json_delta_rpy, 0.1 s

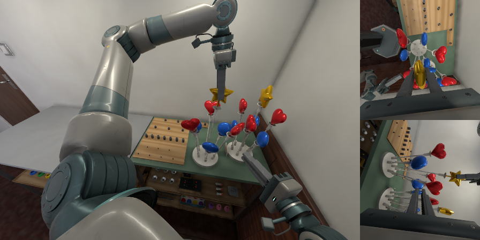R 500 86 240, 52 84 -12, 6 10 99, 9. L 552 278 426, 9 -15 -98, 81 59 -1, 36. Base. Head 46 38. Camera 114 64 650, 54 57 -62, 72 -69 0

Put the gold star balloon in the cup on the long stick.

{"right": {"grip": 0.08}, "left": {"position": {"x": -1.0, "y": 0.4, "z": -5.8}, "grip": 0.27}}
